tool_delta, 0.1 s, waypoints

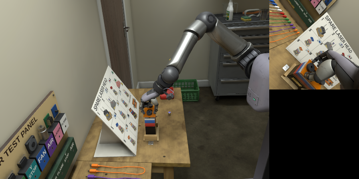R 10 578 804, 0 100 0, -99 0 12, 23, tips 13 15 104, 12 64 106, 5 37 60, -9 34 54. Base. Camera 734, -5 49 87, 100 10 0

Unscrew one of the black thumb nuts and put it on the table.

R508484500500500500501t500499500i500501500m500500501r500500501 B500500500
